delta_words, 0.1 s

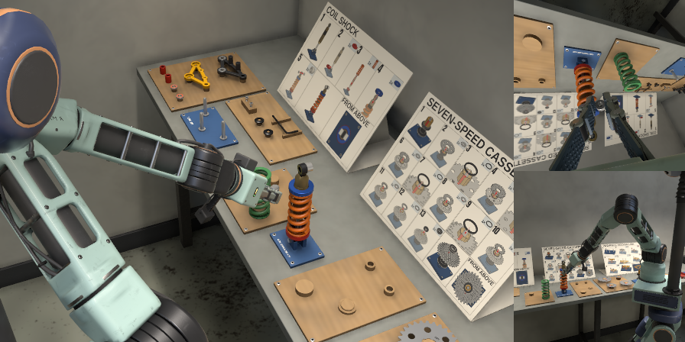R 35 873 979, 43 70 58, -81 1 59, 18. Base. Camera 1053, 1 64 77, 100 -1 0

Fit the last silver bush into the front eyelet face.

R up 20 away 7 tipaway 12 cw 14 tipleft 8 close 11
